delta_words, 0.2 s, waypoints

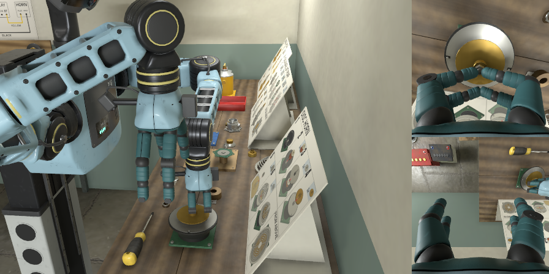R -71 292 527, 0 100 0, 12 0 99, 112, tips 19 -66 131, 19 66 131, -19 66 131, -19 -66 131. L -33 576 817, 0 100 0, -5 0 100, 4, tips 19 9 108, 19 -11 107, -19 -5 107, -19 6 108. Base. Camera 644, -1 41 91, 100 3 0

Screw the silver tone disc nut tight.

R right 0 tipaway 0t500500500i500500500m500500500r500500500 L right 1 down 1 away 4 ccw 9 tipright 1 open 10t500506500i500494500m500495499r500505499 B500500500
